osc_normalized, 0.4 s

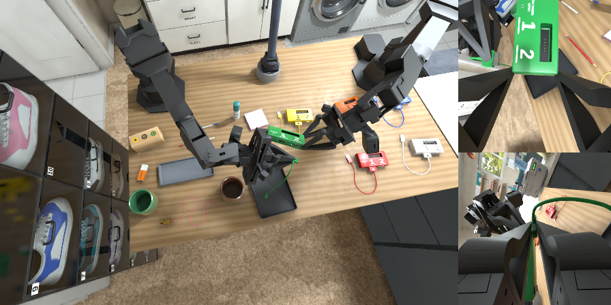R 491 -50 253, -3 96 -27, 46 -23 -86, 5. L 439 9 230, 21 -73 -66, -77 29 -56, 54. Camera 657 -199 748, -37 0 -93, 7 100 -3

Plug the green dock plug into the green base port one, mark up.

[-0.129, -0.028, 0.007, 0.061, -0.047, -0.096, 0.98, 0.005, 0.004, 0.000, 0.000, 0.000, 0.000, -0.52]
